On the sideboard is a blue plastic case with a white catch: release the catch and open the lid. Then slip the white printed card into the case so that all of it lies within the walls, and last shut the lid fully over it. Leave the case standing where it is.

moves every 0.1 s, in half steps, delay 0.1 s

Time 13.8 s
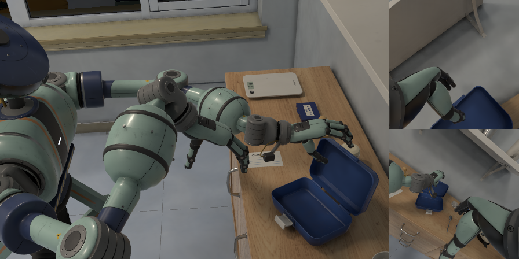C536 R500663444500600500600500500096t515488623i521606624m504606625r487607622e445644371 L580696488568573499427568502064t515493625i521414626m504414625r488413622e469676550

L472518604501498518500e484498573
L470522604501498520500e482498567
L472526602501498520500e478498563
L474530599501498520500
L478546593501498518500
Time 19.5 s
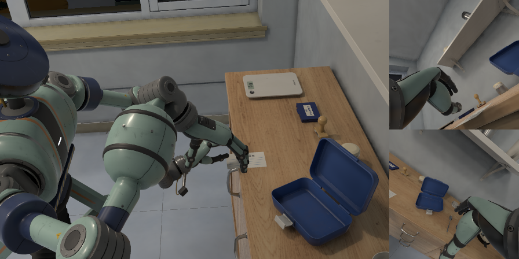C536 R500663444500600499600500500096t515488623i521606624m504606625r487607622e445644371 L510735541587529539474596489026t515474625i521433626m504432626r488432622e433719592

L465552490514488473500e467572444
L492550498511492479500e477554449
L518544505507498486500e489538457
L532526508e496524468
L535508510e499514476
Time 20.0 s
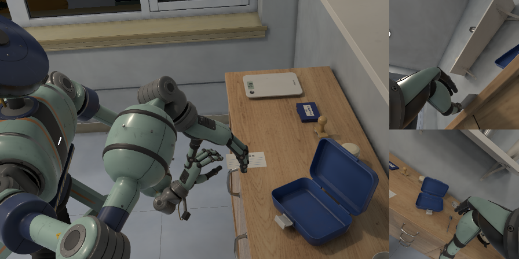C536 R500663444500600499600500500096t515488623i521606624m504606625r487607622e445644371 L505746539587504549497600498026t515474625i521433626m504432626r488432622e425735581

L535498510e509504479
L531498510
L518498505
L504498500
hold
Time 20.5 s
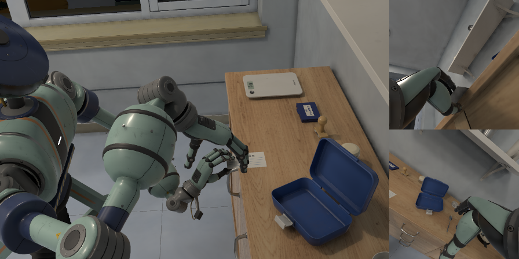C536 R500663444500600499600500500096t515488623i521606624m504606625r487607622e445643371 L514748542587504548497600498026t515474625i521433626m504432626r488432622e425736578

hold
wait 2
Lt500496500i500504500m500504500r500504500
Lt500494500i500506500m500506500r500505500
Li500506500r500505500
Lt500495500i500506500m500506500r500505500
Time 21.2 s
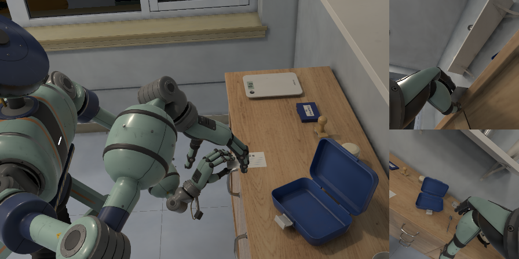C536 R500663444500600499600500500096t515488623i521606624m504606625r487607622e445644371 L514748542587504548496600498018t515470625i521437626m504437626r488436622e425736578

Lt500495500i500506500m500506500r500505500
Lt500495500i500506500m500506500r500505500
Lt500495500i500506500m500506500r500505500
Lt500495500i500506500m500506500r500505500
Lt500495500m500505500r500505500
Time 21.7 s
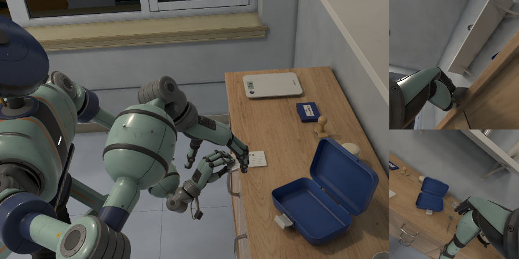C536 R500663444500600499600500500096t515488623i521606624m504606625r487607622e445644371 L514748542587504548496600498002t515463625i521446626m504446626r488444622e425736578

Li500503499m500501499r500505500
Lt500494498i500506498m500501499r500507500
Lt501489496i499508497m500503498
Lt501486494i499511496m500504498
Lt501487495
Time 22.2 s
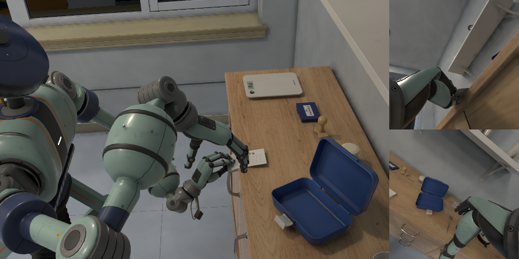C536 R500663444500600499600500500096t515488623i521606624m504606625r487607622e445644371 L514748542587504548497600498000t515459624i521447626m504448625r487452622e425736578

Lt501487495i499512496m500505498
hold
hold
hold
L498474500
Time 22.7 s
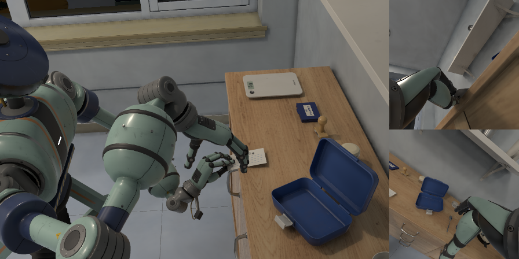C536 R500663444500600499600500500096t515488623i521606624m504606625r487607622e445644371 L514748542587504548497600498000t515460624i522448626m503449625r488453622e425736578

L500446498500500502500
L509430487497504510500
L518426475493508518500
L524430465491512523500e530474508
L528436460490516527500
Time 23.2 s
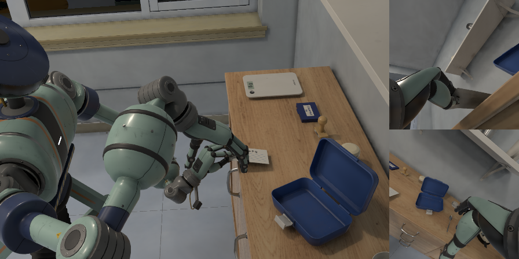C536 R500663444500600499600500500096t515488623i521606624m504606625r487607622e445644371 L517733538588515545486599494000t515460624i521450626m503449625r488453622e428730584

L531438456490516527500
L531438458488516529500
L531438456488518529500
L533438454490518527500e547468483
L537446448494522526500e551462479
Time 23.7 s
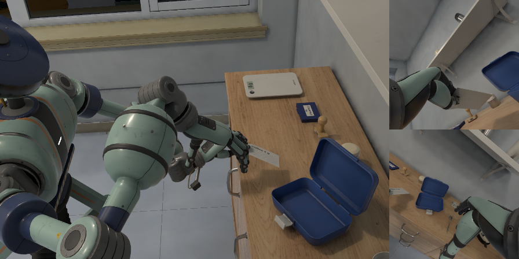C536 R500663444500600499600500500096t515488623i521606624m504606625r487607622e445644371 L526719527586540530461591489000t515460624i521450626m503449625r488453622e435726583

L542456442499526522500e549462479
L544470441505530516500
L544482441509532511500
L541494444512532505500
L539502446514534501500
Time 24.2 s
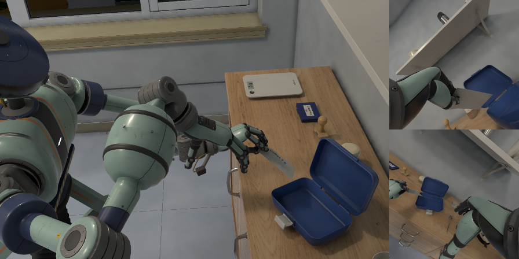C536 R500663444500600499600500500096t515488623i521606624m504606625r487607622e445644371 L538710510582556510443582502000t515460624i521450626m503449625r488453622e446716579

L541506446514534499500e527472486
L541506448514534499500e529468482
L539504448514534499500e529468478
L539504448514534499500
L541506446514534499500
